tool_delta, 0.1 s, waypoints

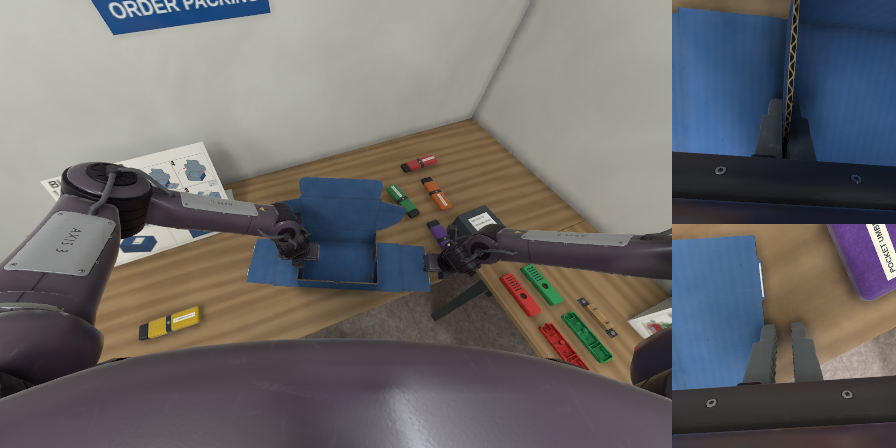R 311 743 307, 2 97 26, 100 -1 -6, 13. L -105 738 342, 1 97 26, 100 0 -5, 2. Base. Head 0 57. Camera 757, 0 84 54, 100 0 0

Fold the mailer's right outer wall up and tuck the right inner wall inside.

R509488467529499508501 L498499508500500499498 B500500500 E498500
